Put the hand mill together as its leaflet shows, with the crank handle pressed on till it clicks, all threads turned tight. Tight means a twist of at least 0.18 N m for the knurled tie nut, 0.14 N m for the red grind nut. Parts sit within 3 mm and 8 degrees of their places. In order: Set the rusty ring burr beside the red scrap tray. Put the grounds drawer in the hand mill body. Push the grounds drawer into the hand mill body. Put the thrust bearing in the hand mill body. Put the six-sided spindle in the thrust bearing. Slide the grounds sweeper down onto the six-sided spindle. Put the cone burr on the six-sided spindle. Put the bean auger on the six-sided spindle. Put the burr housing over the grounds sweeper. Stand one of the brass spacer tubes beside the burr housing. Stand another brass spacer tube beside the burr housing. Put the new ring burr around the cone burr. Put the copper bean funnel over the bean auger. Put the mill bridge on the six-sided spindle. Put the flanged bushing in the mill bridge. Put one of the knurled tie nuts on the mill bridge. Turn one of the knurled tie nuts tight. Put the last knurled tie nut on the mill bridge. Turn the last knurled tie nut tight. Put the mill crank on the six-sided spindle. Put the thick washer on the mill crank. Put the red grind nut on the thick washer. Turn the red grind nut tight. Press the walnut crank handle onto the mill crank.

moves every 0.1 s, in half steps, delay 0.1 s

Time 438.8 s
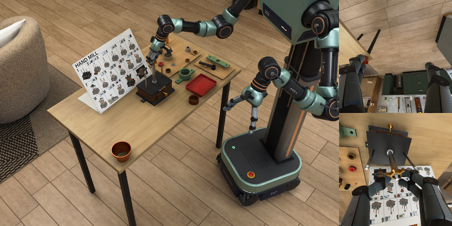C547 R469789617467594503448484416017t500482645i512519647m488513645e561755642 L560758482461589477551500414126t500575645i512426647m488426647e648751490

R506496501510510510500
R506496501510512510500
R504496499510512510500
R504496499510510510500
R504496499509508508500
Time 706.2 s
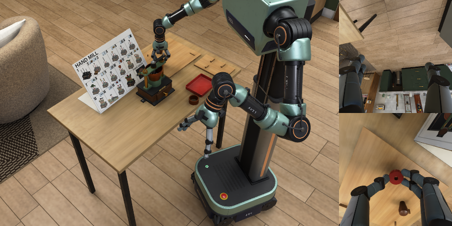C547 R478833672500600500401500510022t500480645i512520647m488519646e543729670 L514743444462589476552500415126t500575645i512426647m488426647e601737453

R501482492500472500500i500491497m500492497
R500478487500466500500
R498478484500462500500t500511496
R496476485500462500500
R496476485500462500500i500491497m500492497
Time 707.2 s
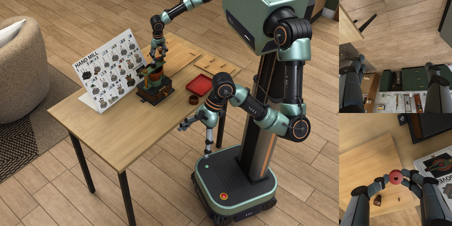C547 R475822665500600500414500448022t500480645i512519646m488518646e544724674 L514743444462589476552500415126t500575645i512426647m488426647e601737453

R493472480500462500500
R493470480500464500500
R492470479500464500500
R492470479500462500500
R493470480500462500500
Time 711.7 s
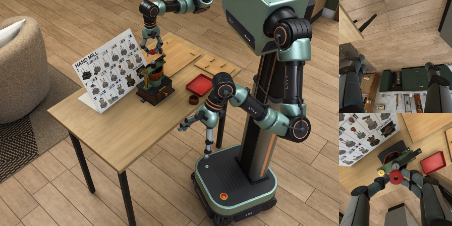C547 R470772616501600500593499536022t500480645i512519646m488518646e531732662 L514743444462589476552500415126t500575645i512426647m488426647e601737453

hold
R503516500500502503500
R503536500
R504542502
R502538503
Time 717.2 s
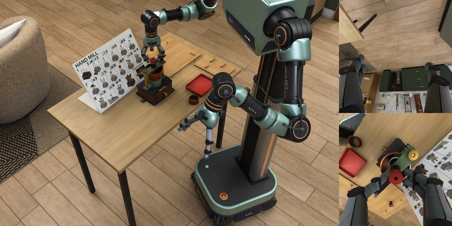C547 R470785616500600500402500482037t500473645i512527647m488526646e537738657 L514743444462589476552500415126t500575645i512426647m488426647e601737453

R501498502500384500500
R501498502500384500500
R501498502500384500500
R501498502500384500500
R501498502500384500500
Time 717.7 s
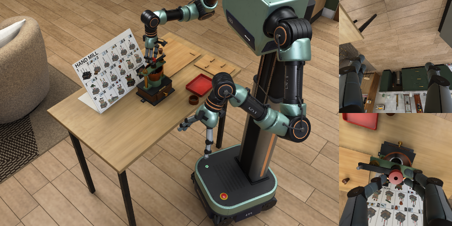C547 R470785616500600500469500405037t500473645i512527647m488526646e537738657 L514743444462589476552500415126t500575645i512426647m488426647e601737453

R503498500500382500500
R502498499500386500500
R502498499500382500500
R500498500500384500500
R501500502500384500500
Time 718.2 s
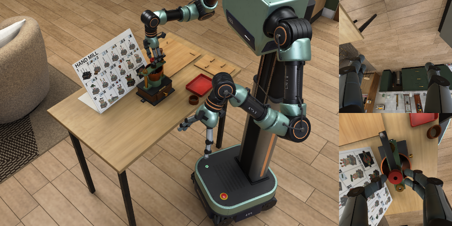C547 R470785616500600501569500427037t500473645i512527647m488526646e537738657 L514743444462589476552500415126t500575645i512426647m488426647e601737453

R501500502500384500500
R503498500500384500500t500505500i500495500m500496500
R503498500498384501500
R503498500498406501500t500505500i500495500m500496500
R503498500500450500500t500505500i500495500m500496500
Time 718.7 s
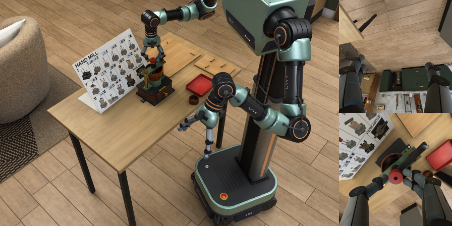C547 R470785616500600500597500524029t500477645i512523647m488523646e537738657 L514743444462589476552500415126t500575645i512426647m488426647e601737453

Rt500505500i500495500m500496500
Rt500500499i500495500m500496500
Rt500501500i500499500m500501500
Rt500506498i500497499m500497499
R500498500501504502500t500512496i500494497m500494498
R500498500500542500500t500513496i500492497m500492498
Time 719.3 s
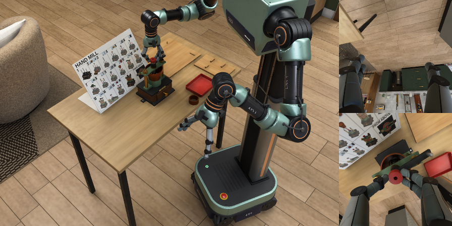C547 R470785616500600500593500536025t500478646i512519647m488521646e537738657 L514743444462589476552500415126t500575645i512426647m488426647e601737453

R503498500500588500500t500512496
R504498502500610500500i500491497
R504498502500616500500t500512496m500491497
R504498502500616500500i500490497
R503498500501616502500
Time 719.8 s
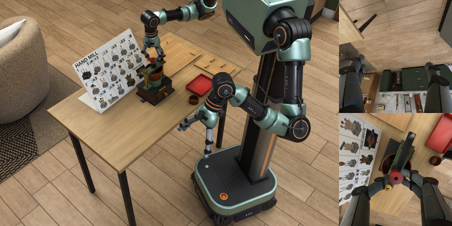C547 R470785616500600500596500474022t500480645i512519646m488520646e537738657 L514743444462589476552500415126t500575645i512426647m488426647e601737453

R504498499501614502500t500513495
R504498499500616500500
R503498500500616500500
R503498500500616500500
R504498499500616500500
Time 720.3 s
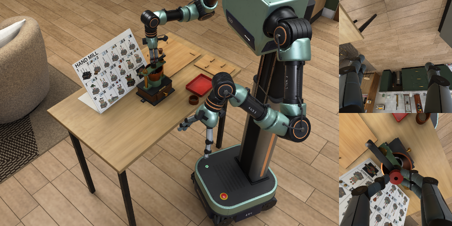C547 R470785616500600501513501401021t500480645i512518646m488519646e537738656 L514743444462589476552500415126t500575645i512426647m488426647e601737453

R503498500500616500500
R502498499500616500500
R502498499500616500500
R502498499501616502500
R502498499501618502500
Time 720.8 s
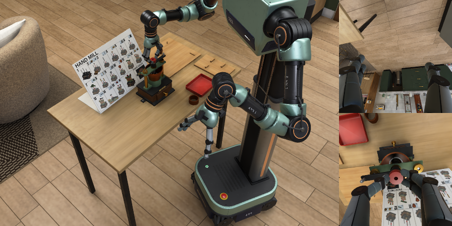C547 R470786616501600500420501441021t500480645i512518646m488519646e537738657 L514743444462589476552500415126t500575645i512426647m488426647e601737453

R502498499500616500500
R502498499498618501500
R502498499500616500500
R502498499500616500500
R500498500500616500500
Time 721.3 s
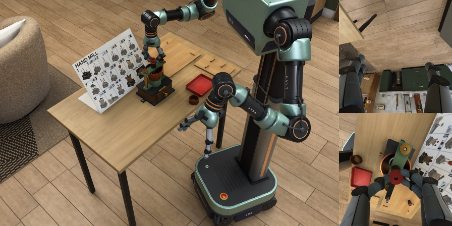C547 R470786616501600500410501543021t500480645i512518646m488519646e537738657 L514743444462589476552500415126t500575645i512426647m488426647e601737453

R501498502500618500500
R501498502500614500500
R501498502500616500500
R501498502500616500500t500511496i500492497m500492498
R501498502500618500500t500505498i500496499m500497499
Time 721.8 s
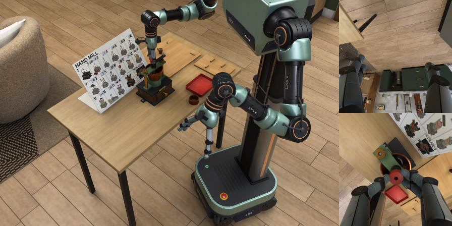C547 R470786616500600499493501600021t500480645i512518646m488519646e537738657 L514743444462589476552500415126t500575645i512426647m488426647e601737453

R501498502500616500500t500499500i500501500m500501500
R503498500500556500500t500498500i500502500m500502500
R503498500500464500500t500497500i500503500m500503500
R503498500500404500500t500497500i500504500m500504500
R503498500500386500500t500495500i500506500m500505500
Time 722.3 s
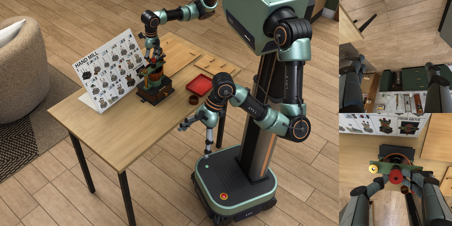C547 R470786616500600499555501583026t500478645i512520647m488521646e537738657 L514743444462589476552500415126t500575645i512426647m488426647e601737453

R503498500500386500500m500503500
R503498500500384500500m500502500
R503498500500384500500
R503498500500384500500
R503498500498382501500
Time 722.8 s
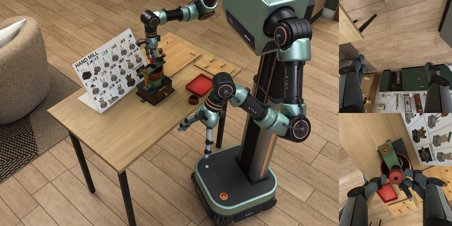C547 R470786616501600499448501585036t500473646i512526647m488526646e537738657 L514743444462589476552500415126t500575645i512426647m488426647e601737453

R504498502498382501500
R504498502500382500500
R501498502500386500500
R501498502500384500500
R501500502500382500500
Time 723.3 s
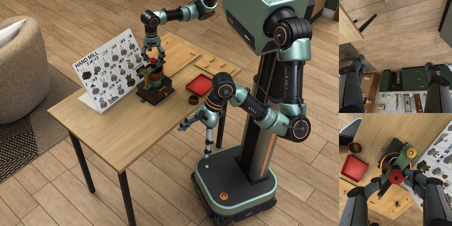C547 R470785616501600500400501495037t500472646i512526647m488526646e537738657 L514743444462589476552500415126t500575645i512426647m488426647e601737453

R503500500500382500500
R501498502500386500500
R501498502500384500500
R501498502500382500500
R501498502500386500500
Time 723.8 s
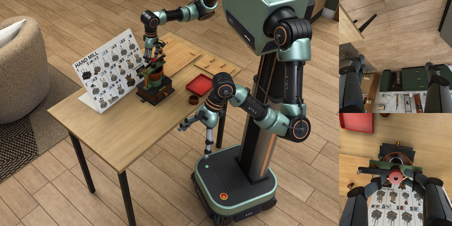C547 R470786616501600501458501409037t500472646i512526647m488526646e537738656 L514743444462589476552500415126t500575645i512426647m488426647e601737453

R501498502500382500500
R503498500500384500500
R502498499500384500500
R500498500500384500500
R500498500500384500500
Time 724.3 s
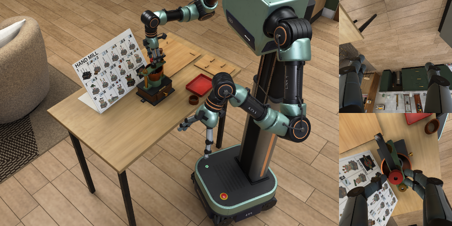C547 R470786616500600501559501419037t500472646i512526647m488526646e537738656 L514743444462589476552500415126t500575645i512426647m488426647e601737453

R503498500500384500500
R503498500500382500500t500505500i500495500m500496500
R503498500500384500500
R502498499500402500500t500505500i500495500m500496500
R503498500500444500500t500505500i500495500m500496500
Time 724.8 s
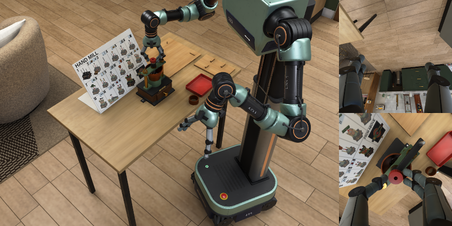C547 R470785616499600501599501512031t500476645i512523647m488524646e537738657 L514743444462589476552500415126t500575645i512426647m488426647e601737453

Rt500505500i500495500m500496500
Rt500500499i500495500m500496500
R503500500t500502499i500499500m500499500
R503500500500518500500t500507498i500496499m500496499
R501498502498562501500t500513496i500493497m500493498
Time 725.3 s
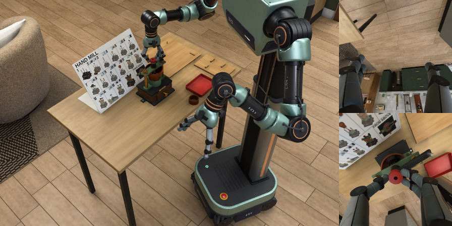C547 R470786616499600501593500536025t500477646i512519647m488520647e538738657 L514743444462589476552500415126t500575645i512426647m488426647e601737453

R501498502498598501500t500515495i500491497m500491497
R503498500500612500500i500491497
R503498500500618500500m500490497
R503498500500618500500i500491497
R503498500500616500500
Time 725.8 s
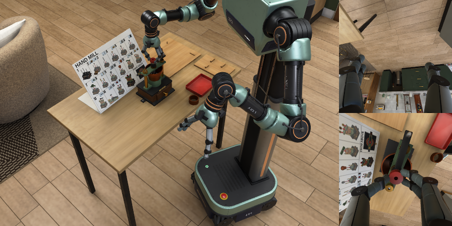C547 R470786616499600501594501466022t500480645i512518646m488520646e537738657 L514743444462589476552500415126t500575645i512426647m488426647e601737453

R503498500500614500500
R503498500500616500500
R503498500500616500500
R504498499500618500500
R504498499500618500500
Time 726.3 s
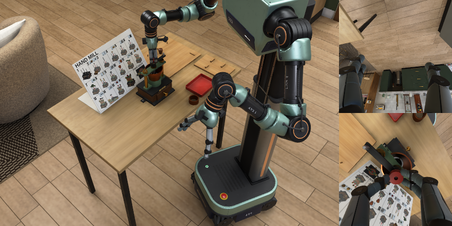C547 R470786616500600501505501400022t500480645i512518646m488520646e537738656 L514743444462589476552500415126t500575645i512426647m488426647e601737453

R503498500500618500500
R503498500500616500500
R502498499500614500500
R502498499500618500500
R502498499501618502500
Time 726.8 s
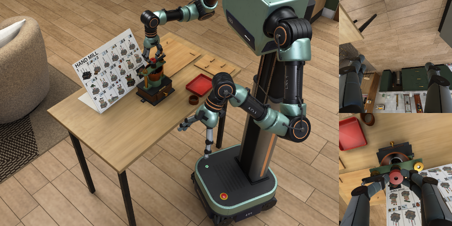C547 R470786616501600500415501448022t500480645i512518646m488520646e537738657 L514743444462589476552500415126t500575645i512426647m488426647e601737453

R502498499501616502500
R502498499500616500500
R502498499500614500500
R502498499500616500500
R501498502500616500500
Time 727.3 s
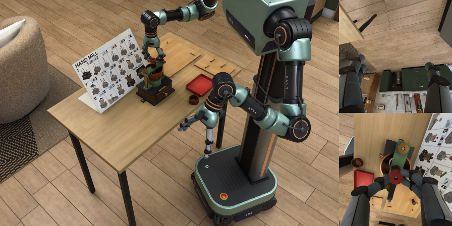C547 R470786616501600500414501550022t500480645i512518646m488520646e537738657 L514743444462589476552500415126t500575645i512426647m488426647e601737453

R501498502500616500500
R501498502500616500500
R501498502501618502500
R501498502501616502500t500509497i500493498m500493498
R501498502500616500500t500503499i500498499m500498499
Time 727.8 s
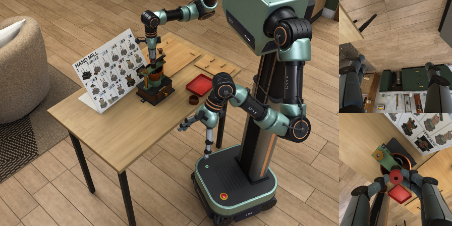C547 R470786616500600499502501600022t500480645i512518646m488520646e537738657 L514743444462589476552500415126t500575645i512426647m488426647e601737453

R501498502500602500500t500499500i500501500m500501500
R503498500500522500500t500498500i500502500m500502500
R503498500500436500500t500497500i500504500m500503500
R503498500500392500500t500496500i500505500m500504500
R503498500500386500500t500495500i500506500m500504500
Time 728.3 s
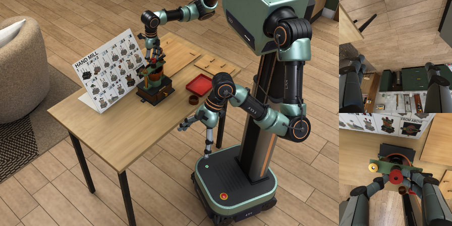C547 R470786616500600500541500591027t500477646i512521647m488522647e537738657 L514743444462589476552500415126t500575645i512426647m488426647e601737453

R503498500500384500500m500503500
R503500500500384500500t500498500
R503500500500384500500
R503498500500384500500
R503498500500384500500
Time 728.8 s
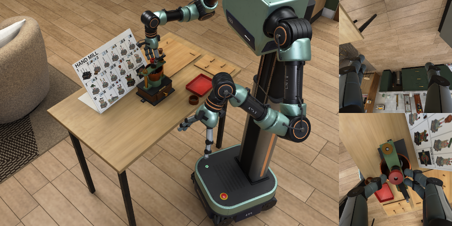C547 R470786616500600500440500580037t500472646i512526647m488526647e537738657 L514743444462589476552500415126t500575645i512426647m488426647e601737453

R504498502500384500500
R504498502499384498500
R501498502499384498500
R501498502500384500500
R501498502498382501500
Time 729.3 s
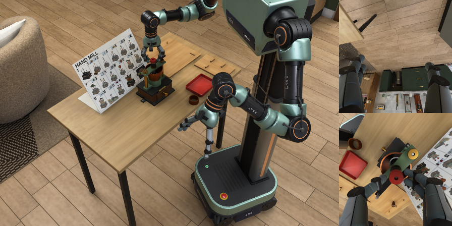C547 R470786616501600500400501497037t500472646i512526647m488526647e537738657 L514743444462589476552500415126t500575645i512426647m488426647e601737453

R503498500500384500500
R501498502500386500500
R501498502500382500500
R501498502500384500500
R503498500500386500500
